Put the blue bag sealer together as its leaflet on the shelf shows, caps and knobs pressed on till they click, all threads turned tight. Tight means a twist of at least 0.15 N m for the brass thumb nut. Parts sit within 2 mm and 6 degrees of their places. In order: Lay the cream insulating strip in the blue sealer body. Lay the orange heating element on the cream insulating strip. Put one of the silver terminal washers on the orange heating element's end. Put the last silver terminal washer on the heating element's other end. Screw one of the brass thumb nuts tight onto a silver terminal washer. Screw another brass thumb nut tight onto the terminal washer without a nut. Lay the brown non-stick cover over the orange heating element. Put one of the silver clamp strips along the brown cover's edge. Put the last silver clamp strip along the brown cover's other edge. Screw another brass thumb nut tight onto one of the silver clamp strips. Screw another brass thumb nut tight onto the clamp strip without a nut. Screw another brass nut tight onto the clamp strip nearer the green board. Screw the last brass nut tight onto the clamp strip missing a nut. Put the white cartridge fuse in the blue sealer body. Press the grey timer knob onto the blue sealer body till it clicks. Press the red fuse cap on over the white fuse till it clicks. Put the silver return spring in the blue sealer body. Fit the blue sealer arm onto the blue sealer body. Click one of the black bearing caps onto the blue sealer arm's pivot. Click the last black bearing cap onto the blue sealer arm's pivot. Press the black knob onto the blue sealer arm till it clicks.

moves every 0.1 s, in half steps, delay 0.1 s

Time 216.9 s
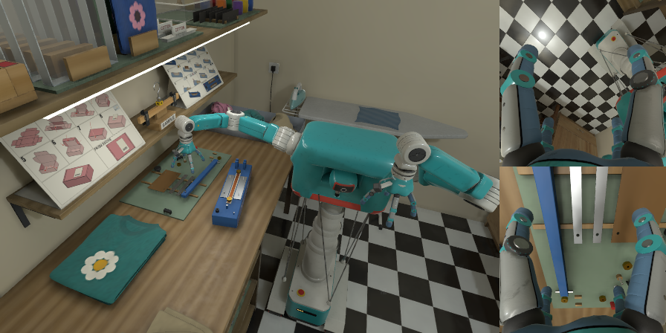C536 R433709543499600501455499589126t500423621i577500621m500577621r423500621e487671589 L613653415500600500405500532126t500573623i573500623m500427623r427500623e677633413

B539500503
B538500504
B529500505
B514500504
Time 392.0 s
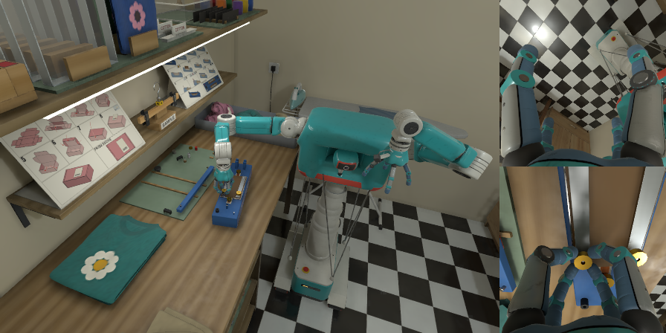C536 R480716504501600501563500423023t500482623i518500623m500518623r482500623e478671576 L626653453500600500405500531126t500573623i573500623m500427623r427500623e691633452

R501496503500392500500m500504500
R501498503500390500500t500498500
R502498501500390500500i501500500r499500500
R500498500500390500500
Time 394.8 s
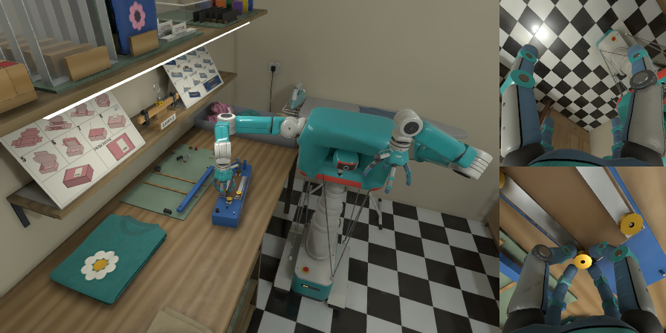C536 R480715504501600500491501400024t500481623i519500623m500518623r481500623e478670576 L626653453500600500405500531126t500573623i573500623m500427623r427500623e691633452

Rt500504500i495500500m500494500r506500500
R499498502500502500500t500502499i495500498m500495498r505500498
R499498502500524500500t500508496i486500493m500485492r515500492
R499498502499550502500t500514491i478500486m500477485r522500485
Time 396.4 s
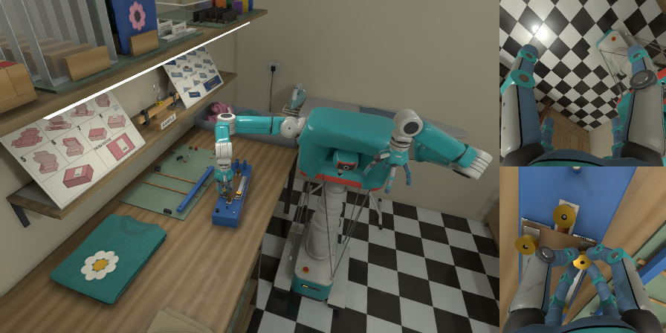C536 R480716504499600501425499566016t500485622i514500622m500514623r485500623e478670575 L626653453500600500405500531126t500573623i573500623m500427623r427500623e691633452

R500496500500610500500
R499496502500610500500
R499496502499612502500
R499496502499610502500e500504500
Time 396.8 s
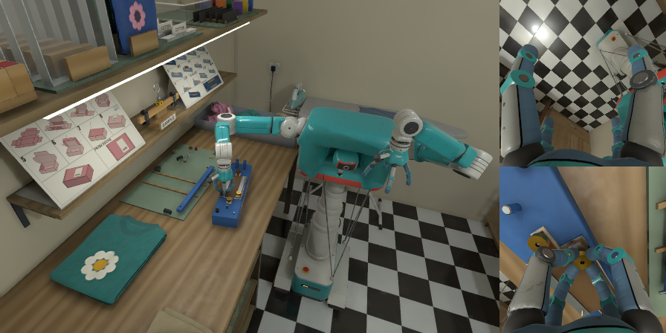C536 R480716504500600502498498600016t500485622i514500622m500514623r485500623e478670575 L626653453500600500405500531126t500573623i573500623m500427623r427500623e691633452

R499496502500610500500
R497496501500610500500
R497496501500610500500
R499496502500610500500
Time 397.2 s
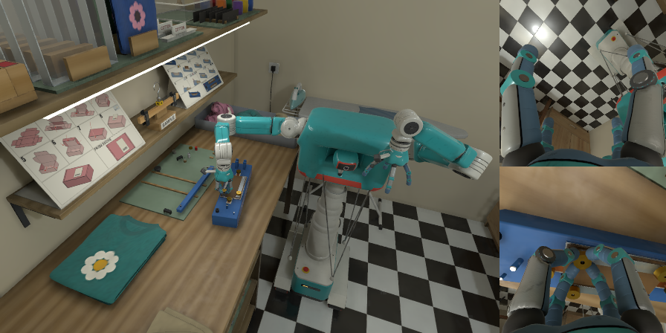C536 R480716504500600502573499569016t500485622i514500622m500514623r485500623e478670575 L626653453500600500405500531126t500573623i573500623m500427623r427500623e691633452

R499496502500610500500
R499496502502610501500e500504500
R499496502502610501500
R499496502499610502500
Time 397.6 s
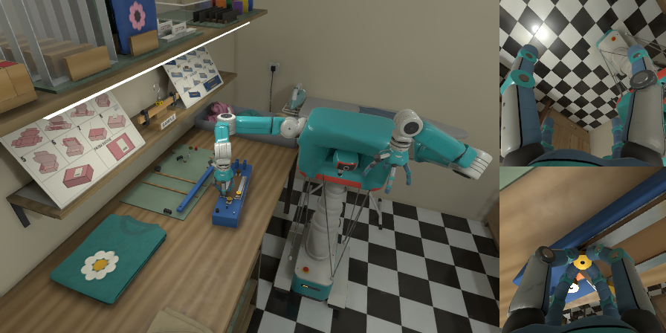C536 R480716504501600501600499503016t500485622i515500622m500514623r485500623e478670575 L626653453500600500405500531126t500573623i573500623m500427623r427500623e691633452

R499496502499612502500
R499496502500608500500t500511494i482500490m500481489r519500489
R499496502500592500500t500504498i493500497m500492497r507500497
R499496502500568500500t500499500i501500500m500501500r499500500
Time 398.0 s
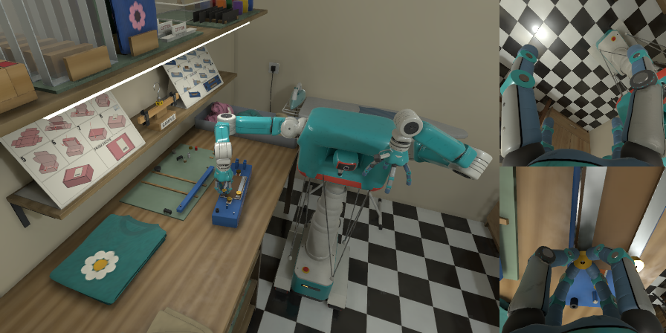C536 R480716504501600500562500421016t500485622i515500622m500514623r486500623e478670576 L626653453500600500405500531126t500573623i573500623m500427623r427500623e691633452

R499496502500516500500t500498500i501500500m500502500r498500500
R499496502500464500500t500497500i502500500m500503500r497500500e500506500
R501498503500426500500t500496500i503500500m500503500r496500500
R501498503500402500500t500494500i505500499m500507499r493500500
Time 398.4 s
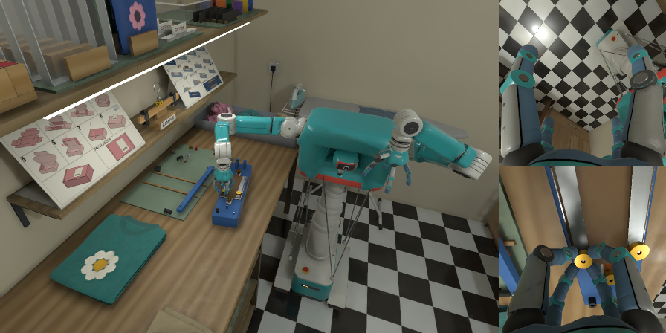C536 R480715504501600500549500413021t500482622i518500623m500517623r484500623e478670576 L626653453500600500405500531126t500573623i573500623m500427623r427500623e691633452

R501498503500392500500t500496500i506500499m500508499
R502498501500390500500t500498501i504500500m500505500
R502498501500390500500t500499501
R502498501500390500500
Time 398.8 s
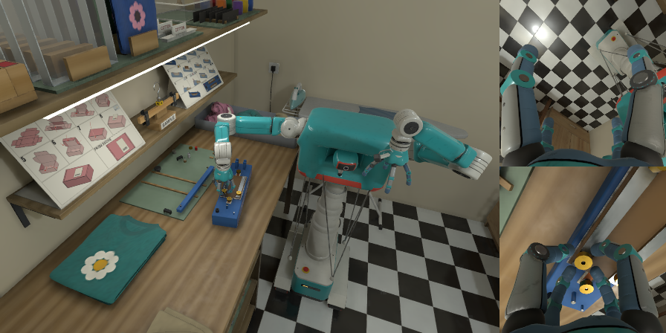C536 R480716504501600501596500473033t500477622i523500623m500524623r477500623e478670576 L626653453500600500405500531126t500573623i573500623m500427623r427500623e691633452

R502496501500390500500m500499500
R499496502500390500500
R499498502500390500500e500506496
R502498501500390500500
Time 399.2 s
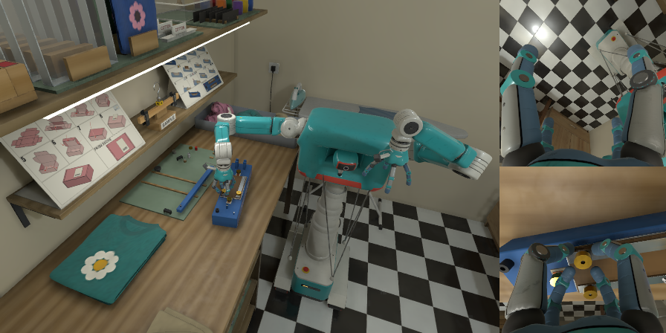C536 R480715504500600501590499544034t500477623i524500623m500524623r477500623e478670575 L626653453500600500405500531126t500573623i573500623m500427623r427500623e691633452

R502498501500390500500
R501498503500390500500
R501498503500390500500
R499498502500390500500
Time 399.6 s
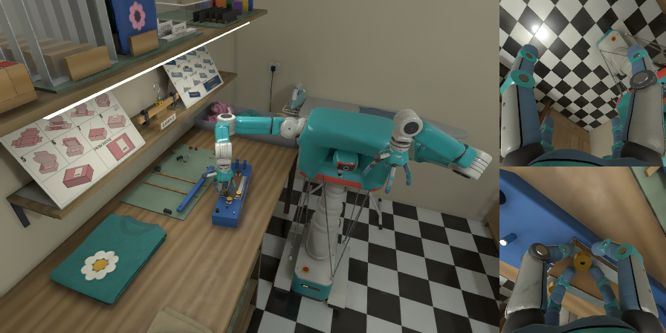C536 R480716504499600502518499598034t500477623i524500623m500524623r477500623e478670575 L626653453500600500405500531126t500573623i573500623m500427623r427500623e691633452

R499496502500392500500
R500496500500392500500
R502498501500390500500
R501498503500390500500e501506503
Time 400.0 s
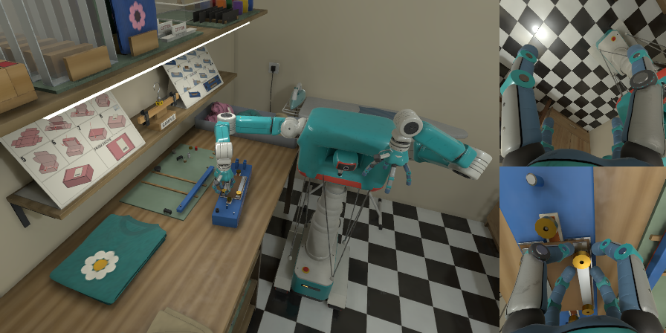C536 R480716504499600501440498580034t500477623i524500623m500524623r477500623e478669575 L626653453500600500405500531126t500573623i573500623m500427623r427500623e691633452

R501498503501390498500
R500498500501390498500
R500498500500390500500
R500496500498390499500
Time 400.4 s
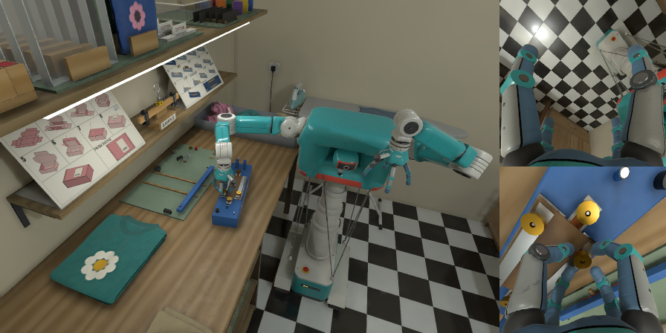C536 R480716504499600501402499519034t500477623i524500623m500524623r477500623e478670576 L626653453500600500405500531126t500573623i573500623m500427623r427500623e691632452

R501496503498390499500
R501496503500390500500
R501498503500390500500
R500498500500392500500t500503500i497500500m500497500r503500500e500510500
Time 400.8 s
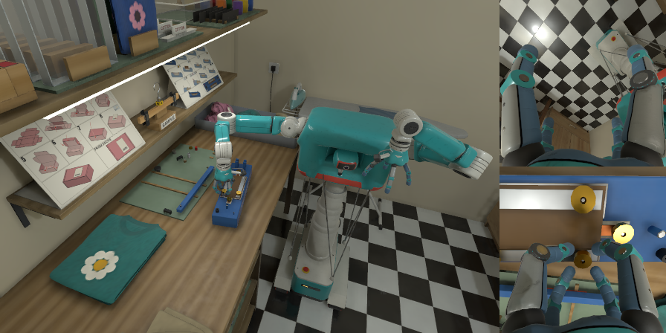C536 R480716504500600500426500432034t500477623i524500623m500524623r477500623e478669576 L626653453500600500405500531126t500573623i573500623m500427623r427500623e691632452

R500496500500408500500t500505500i495500500m500495500r504500500
R501498503500430500500t500505500r504500500
R501498503500460500500t500505500i495500500m500495500r505500500
Rt500505500i495500500m500495500r505500500
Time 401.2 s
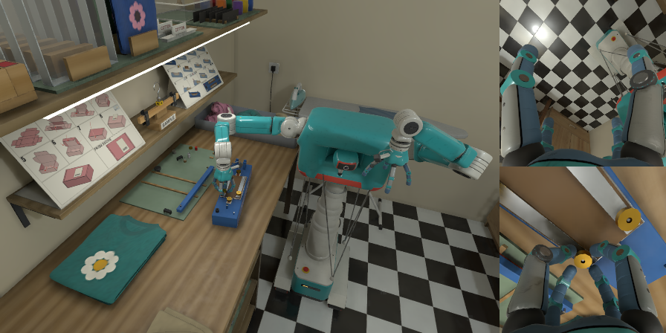C536 R480716504501600500486500401026t500481623i520500623m500520623r480500623e478670576 L626653453500600500405500531126t500573623i573500623m500427623r427500623e691633452

R500498500500498500500t500505500i495500500m500495500r505500500
Rt500501500i499500500m500499500r505500500
R500498500500504500500r503500500
R500498500500524500500t500508496i490500495m500490495r508500496
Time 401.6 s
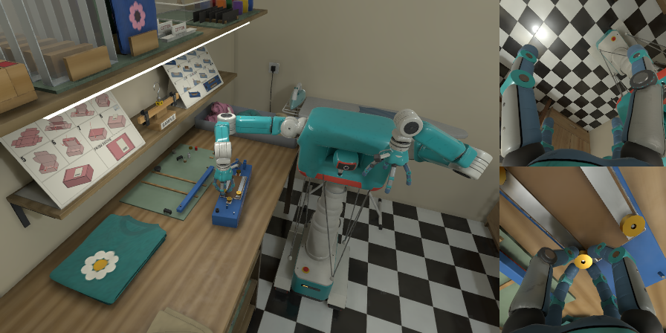C536 R480716504501600500492500400020t500484624i518500624m500517624r484500624e478670576 L626653453500600500405500531126t500573623i573500623m500427623r427500623e691633452

R502498501500550500500t500514493i481500490m500481490r516500491
R502498501500578500500t500514493i480500490r516500491
R502496501500598500500
R502496501500608500500i482500491
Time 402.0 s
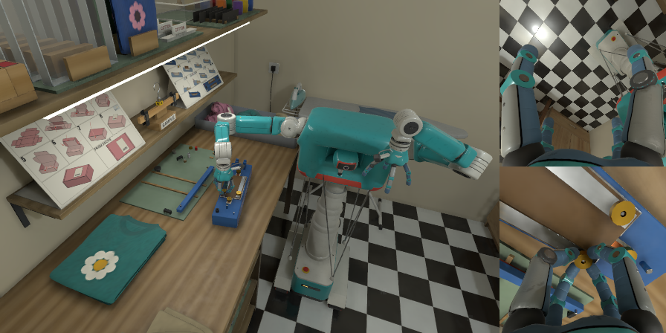C536 R480716504501600500458500409017t500485623i517500623m500515623r486500623e478670576 L626653453500600500405500531126t500573623i573500623m500427623r427500623e691633452

R500496500500610500500r516500491
R500496500500610500500t500513493m500482491
R500496500499610502500t500514493i481500490m500481490r518500490
R500496500499610502500t500516491i478500488m500479488r520500488
